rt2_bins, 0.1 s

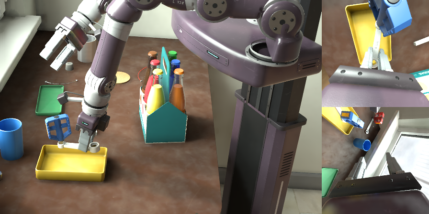R 488 -234 278, 76 22 -62, 52 37 77, 60. L 455 -69 84, 14 -16 -98, -73 -69 1, 19. Base. Camera 904 1074 951, -44 -73 -52, -87 49 6

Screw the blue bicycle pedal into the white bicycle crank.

0 128 128 128 128 128 128 91 129 128 126 128 127 129 254 128 128 128
